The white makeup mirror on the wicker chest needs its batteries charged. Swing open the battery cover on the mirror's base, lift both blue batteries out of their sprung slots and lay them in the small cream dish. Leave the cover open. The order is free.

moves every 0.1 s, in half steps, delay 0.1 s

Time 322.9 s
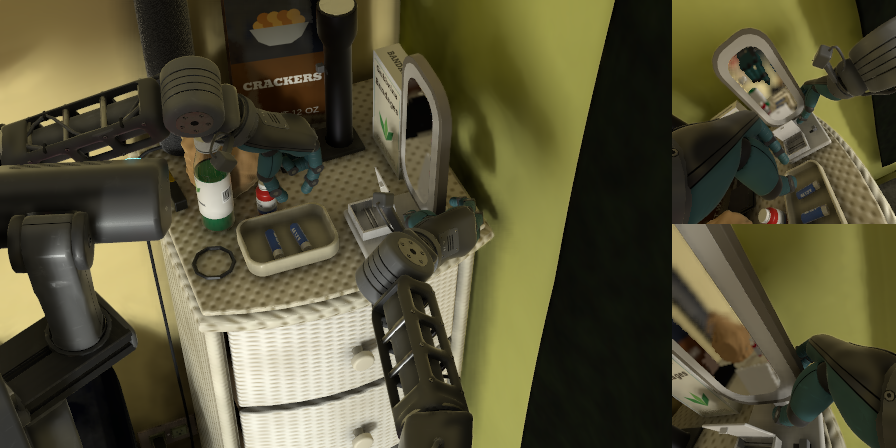C548 R529782511478554582597505522045t511524624i521585625m504584625r488584622e519747377 L483764505503600501410504457008t515470624i516436626m506456574r490460566e373744484

R504496473
R508496470
R508494470
R508496470
R504496478
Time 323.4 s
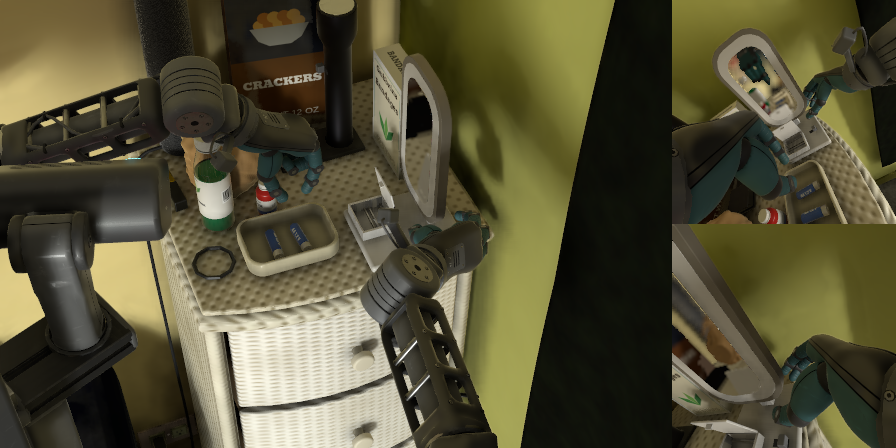C548 R531781503478554581597505523045t511524624i521585625m504584625r487584621e526748370 L483764505503600501410504457008t515470624i516436626m506456574r490460566e373744484

hold
R501500498
hold
hold
hold
R502490481 L523518511505500489500
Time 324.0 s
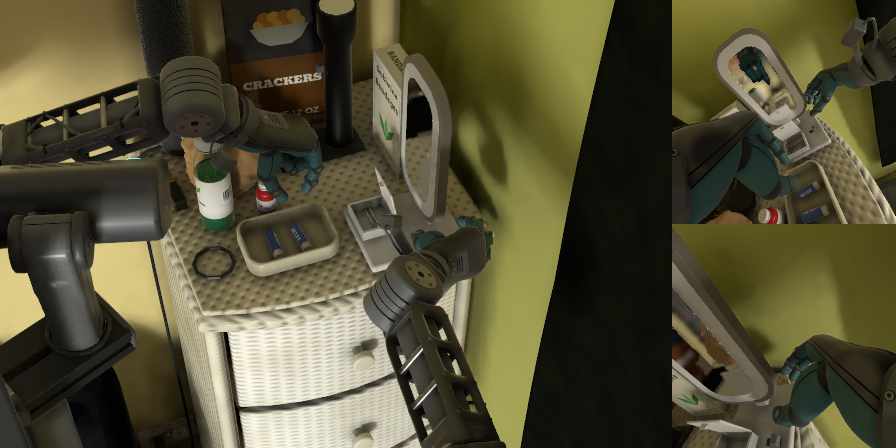C548 R531780501478554581597505523045t511524624i521585625m504584625r487584621e529748367 L483764505503600501410504457008t515470624i516436626m506456574r490460566e373744484

R508480461 L546534520511500477500
R511476450 L558546523514500471500
R509478453 L557544525514500471500
R508476455 L556544527514500471500
R510478456 L553540523513500473500
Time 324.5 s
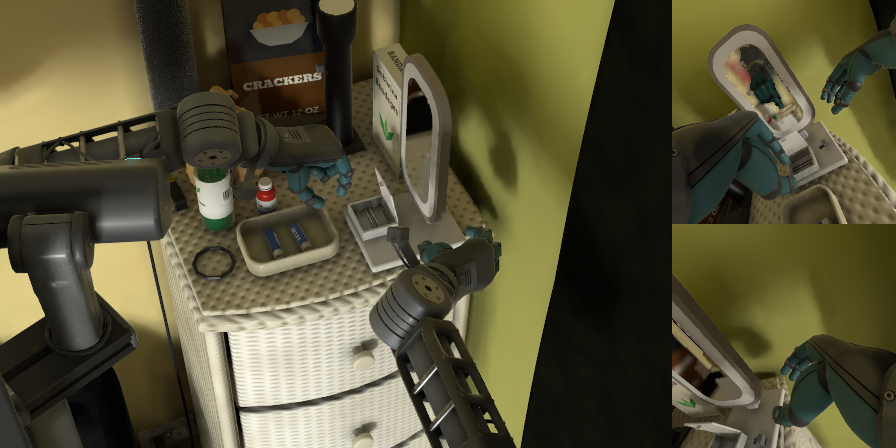C548 R533775491478554582597505522045t511524624i521585625m504584625r487584621e536746359 L495773510523597511413526458008t515470624i516436626m506456574r490460566e375750483

R505486471 L546532520510500478500
L539522516508500484500
L533512514505500489500
L530508512
L525504508501500498500
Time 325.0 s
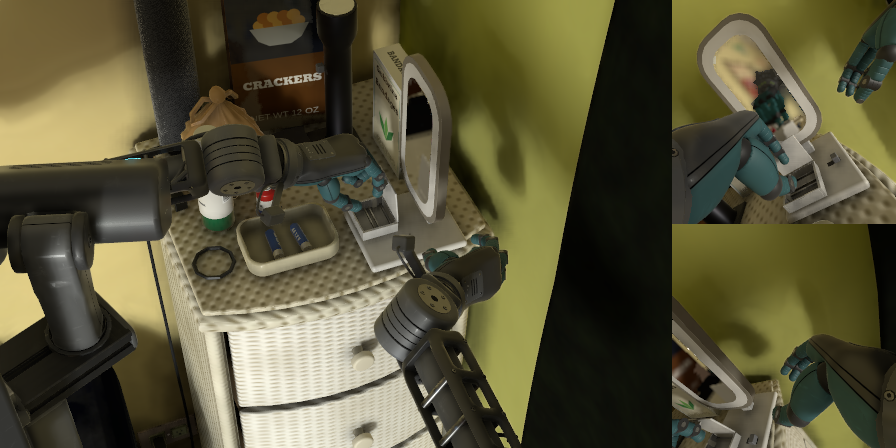C548 R534773486478554581597506523045t511524624i521585625m504584625r487584621e539745353 L507779515538591518418542461008t515470624i516436626m506456574r490460566e379758481

L519500507
L515498505
L509498504
L500498500
L487494496499500502500
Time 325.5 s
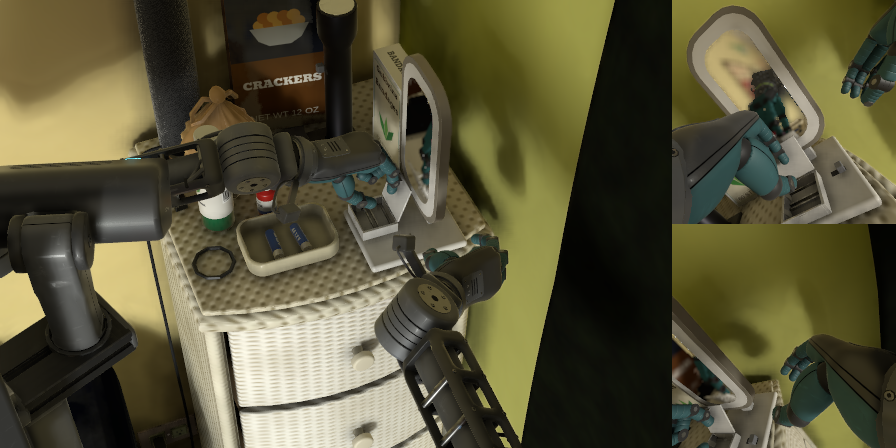C548 R534773486478554581597505523045t511524624i521585625m504584625r487584621e539745353 L511780517538591518418542461008t515470624i516436626m506456574r490460566e384758481

L468486489498500504500
L452476484497500505500
L443466479495500511500e454468507
L445458476493500514500
L446448474492500516500
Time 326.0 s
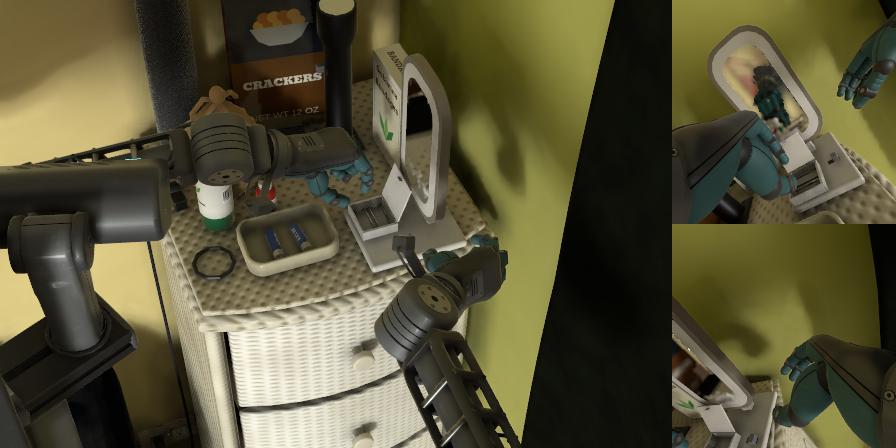C548 R534773486478554581597506523045t511524624i521585625m504584625r487584621e539745353 L500774513533593516416536460008t515470624i516436626m506456574r490460566e377755482

L449448473491500518500
L466464483494500513500
L488486492
hold
hold
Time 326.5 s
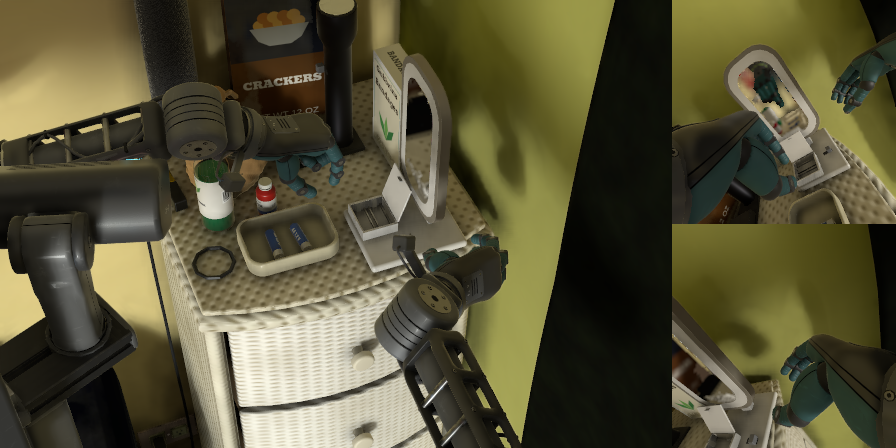C548 R534773486478554581597506523045t511524624i521585625m504584625r487584621e539745353 L491765508524597511413526458008t515470624i516436626m506456574r490460566e371748483

hold
hold
hold
hold
hold
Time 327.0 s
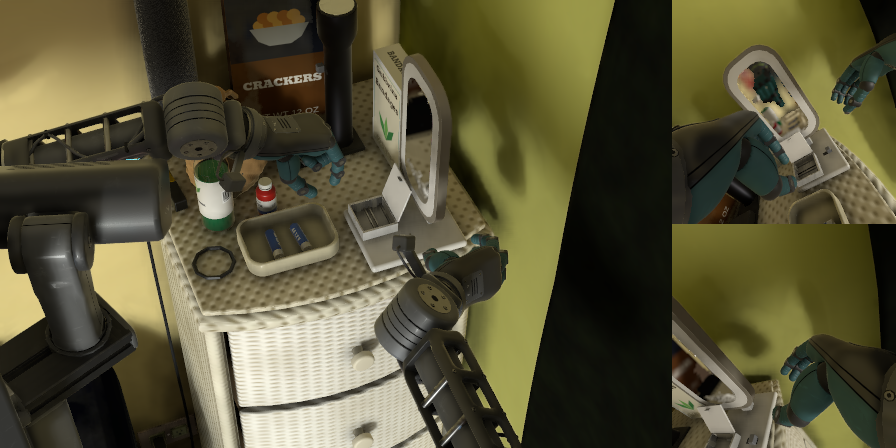C548 R534773486478554581597506523045t511524624i521585625m504584625r487584621e539745353 L492765508524597511413526458008t515470624i516436626m506456574r490460566e372748483

hold
hold
hold
hold
hold
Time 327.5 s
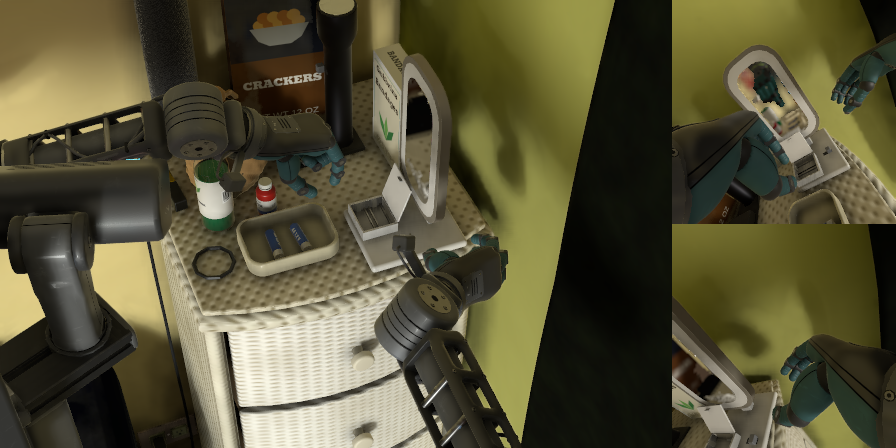C548 R534773486478554581597506523045t511524624i521585625m504584625r487584621e539745353 L492765508524597511413526458008t515470624i516436626m506456574r490460566e372748483

done
